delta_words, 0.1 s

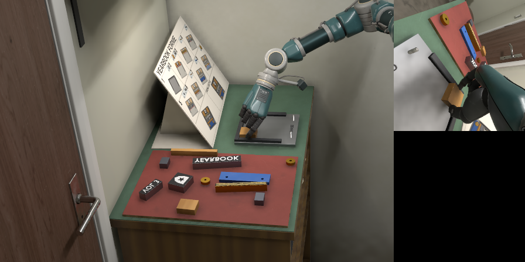R 66 1061 1701, -44 89 10, -20 1 -98, 23, tips 15 20 124, 15 71 125, 6 45 62, -10 42 56, -22 42 51. Base. Camera 1096, -5 52 85, 100 9 0

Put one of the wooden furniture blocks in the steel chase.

R right 1 close 15t502519496i502481495m500500500r500499501l500500500 B500500500
